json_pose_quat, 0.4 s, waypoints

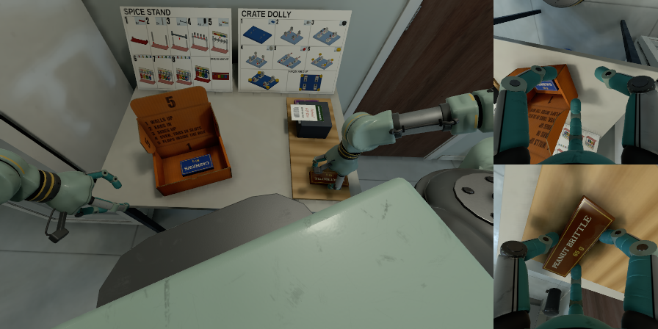R 276 -406 30, 0 0 -100, 90 -43 0, 63, tips 0 -35 147, 38 23 146, -34 20 146. L 400 218 141, 6 -33 -94, -17 93 -34, 60, tips 0 38 147, 33 -19 147, -33 -19 147. Base. Head -23 60. Camera 86 -26 674, 45 -19 -87, -38 -92 0
{"right": {"position": [0.276, -0.406, 0.030], "rotation": [0.001, -0.846, -0.534, 0.000], "gripper": 0.063, "thumb": [0.000, -0.035, 0.147], "index": [0.038, 0.023, 0.146], "middle": [-0.034, 0.020, 0.146]}, "left": {"position": [0.400, 0.218, 0.141], "rotation": [0.014, -0.088, 0.981, -0.172], "gripper": 0.060, "thumb": [0.000, 0.038, 0.147], "index": [0.033, -0.019, 0.147], "middle": [-0.033, -0.019, 0.147]}, "base": [0.000, 0.000, 0.000], "head": [-0.394, 1.052]}

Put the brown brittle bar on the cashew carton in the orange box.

{"right": {"position": [0.276, -0.405, 0.105], "gripper": 0.048, "thumb": [0.000, -0.024, 0.144], "index": [0.034, 0.016, 0.145], "middle": [-0.029, 0.010, 0.145]}, "left": {"gripper": 0.061, "middle": [-0.033, -0.020, 0.147]}, "head": [-0.392, 1.052]}
